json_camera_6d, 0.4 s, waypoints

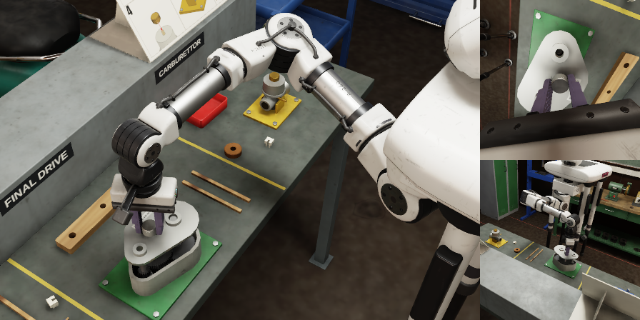R -172 126 1173, -2 68 73, -100 -7 4, 28. Base. Camera 1919, 0 -69 -72
{"arm": {"position": [-0.172, 0.126, 1.173], "rotation": [-0.074, 0.726, -0.684, -0.997, -0.068, 0.036], "gripper": 0.028}, "base": [0.000, 0.000, 0.000]}

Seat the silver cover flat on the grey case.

{"arm": {"position": [-0.172, 0.148, 1.196], "rotation": [-0.074, 0.726, -0.684, -0.997, -0.067, 0.037], "gripper": 0.000}, "base": [0.000, 0.000, 0.000]}
